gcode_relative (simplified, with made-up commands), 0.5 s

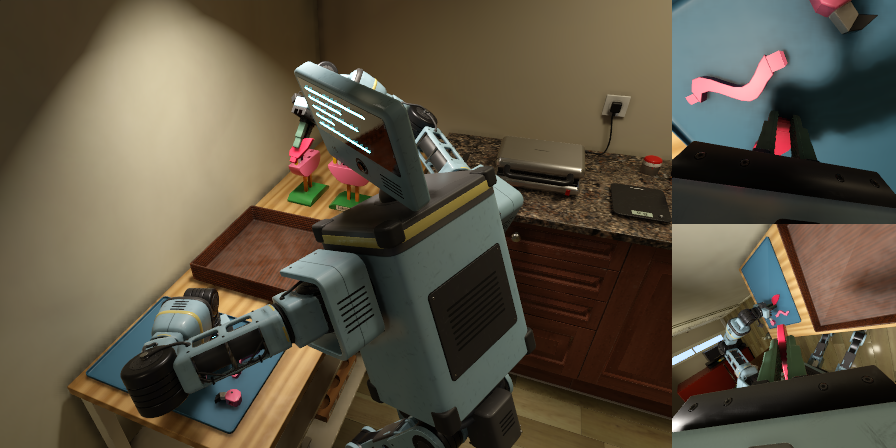R 519 -59 447, -14 62 -77, 16 -76 -64, 9. L 375 377 19, 0 -1 -100, 17 98 -1, 18. Base. Camera -476 672 1010, 63 -54 -56, -67 -74 -3

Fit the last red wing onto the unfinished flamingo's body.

T1 G91 G1 X0.0 Y0.0 Z0.0 A0.0 B0.0 C0.0 S0.1
T2 G91 G1 X22.7 Y-35.4 Z84.2 A-10.9 B-6.6 C-17.7 S0.1
